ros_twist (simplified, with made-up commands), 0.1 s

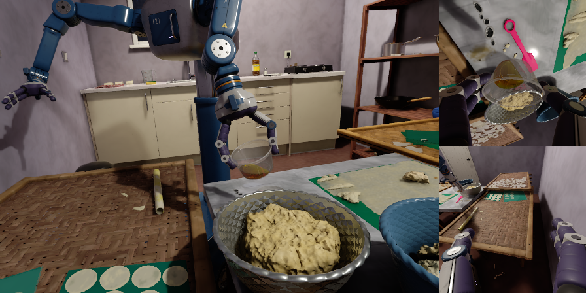R 598 -317 248, 50 79 -37, 84 -54 -3, 126, tips 0 -75 146, 12 74 147, -12 74 147. L 515 572 135, 11 39 -91, -51 81 29, 78, tips 0 50 145, 12 -43 147, -12 -47 147. Camera 989 829 321, -78 -56 -29, -57 82 -6

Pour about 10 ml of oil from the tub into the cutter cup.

right_twist: {linear: {x: 0.000, y: 0.000, z: 0.000}, angular: {x: 0.00, y: 0.00, z: 0.00}}
right_gripper: {position: 0.126}
right_thumb: {thumb_x: 0.000, thumb_y: 0.000, thumb_z: 0.000}
right_index: {index_x: 0.000, index_y: 0.000, index_z: 0.000}
right_middle: {middle_x: 0.000, middle_y: 0.000, middle_z: 0.000}
left_twist: {linear: {x: -0.019, y: 0.109, z: 0.029}, angular: {x: 0.17, y: 0.53, z: -0.38}}
left_gripper: {position: 0.063}
left_thumb: {thumb_x: 0.000, thumb_y: 0.000, thumb_z: 0.000}
left_index: {index_x: 0.000, index_y: 0.000, index_z: 0.000}
left_middle: {middle_x: 0.000, middle_y: 0.000, middle_z: 0.000}
